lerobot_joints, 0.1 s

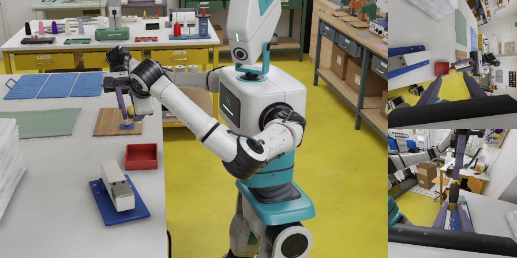R joints 82 38 -54 95 -60 70 -34, 468 1 228, -2 88 -48, 100 2 -1, 26. L joints 99 48 -61 85 -48 85 53, 467 112 295, 1 -81 -58, 1 -58 81, 67. Torso joints 397. Base. Camera 646 1449 791, -23 -89 -39, -97 26 -1
{"right_j1.pos": 82.0, "right_j2.pos": 38.0, "right_j3.pos": -53.8, "right_j4.pos": 94.6, "right_j5.pos": -59.6, "right_j6.pos": 70.4, "right_j7.pos": -33.5, "right_grip.pos": 21, "left_j1.pos": 99.4, "left_j2.pos": 48.0, "left_j3.pos": -60.8, "left_j4.pos": 85.0, "left_j5.pos": -48.0, "left_j6.pos": 85.4, "left_j7.pos": 52.6, "left_grip.pos": 52, "t1.pos": 396.9, "forward.pos": 0.0, "left.pos": 0.0, "turn_left.pos": 0.0}

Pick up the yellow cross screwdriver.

{"right_j1.pos": 81.9, "right_j2.pos": 37.0, "right_j3.pos": -53.8, "right_j4.pos": 94.5, "right_j5.pos": -59.9, "right_j6.pos": 69.3, "right_j7.pos": -33.5, "right_grip.pos": 8, "left_j1.pos": 99.4, "left_j2.pos": 48.1, "left_j3.pos": -60.8, "left_j4.pos": 85.1, "left_j5.pos": -48.0, "left_j6.pos": 85.3, "left_j7.pos": 52.5, "left_grip.pos": 52, "t1.pos": 397.0, "forward.pos": 0.0, "left.pos": 0.0, "turn_left.pos": 0.0}
